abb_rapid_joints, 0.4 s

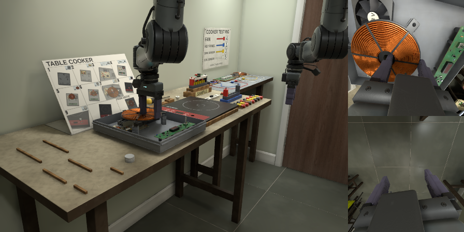R joints -6 -2 37 92 -27 -86 -51, 330 -437 895, 0 0 -100, 65 -76 0, 88. L joints -1 3 -7 84 -25 -82 -29, 407 189 875, 0 -1 -100, -87 -50 1, 63. Torso joints 656. Base. Camera -581 511 1195, 88 -37 -30, -39 -92 2
T_ROB_R: MoveAbsJ [-5.6,-2.1,37.2,92.1,-26.7,-86.1,-50.9], vmax, fine, tool0;
T_ROB_R: g_MoveTo 88.0;
T_ROB_L: MoveAbsJ [-0.8,2.9,-6.8,84.0,-24.6,-82.4,-28.9], vmax, fine, tool0;
T_ROB_L: g_MoveTo 63.1;
Set_torso [655.8];
Set_base [0.0,0.0,0.0];

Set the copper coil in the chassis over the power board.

T_ROB_R: MoveAbsJ [-5.6,-2.1,37.2,92.0,-26.7,-86.1,-50.9], vmax, fine, tool0;
T_ROB_L: MoveAbsJ [-0.9,3.6,-7.5,83.6,-24.2,-81.4,-28.6], vmax, fine, tool0;
T_ROB_L: g_MoveTo 53.5;
